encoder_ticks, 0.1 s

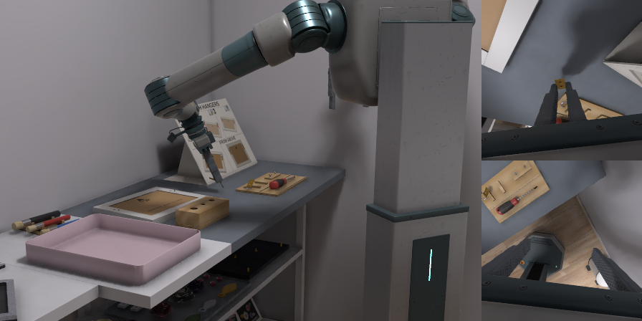R joints 127 27 -143 125 104 -46 77, 490 -180 296, 0 0 -100, 0 -100 0, 128. L joints 50 47 -69 84 -92 69 -73, 592 274 54, -7 -40 -91, 98 -19 1, 17. Torso joints 872. Base. Camera -1403 1071 580, 89 -40 -21, -40 -91 0
3498,2353,423,3470,3232,1524,2920,128,2619,2588,1266,3002,1002,2834,1213,17,872,0,0,2048

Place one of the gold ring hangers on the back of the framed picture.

3498,2353,423,3470,3232,1524,2920,128,2679,2565,1182,3090,812,2910,1340,0,872,0,0,2048
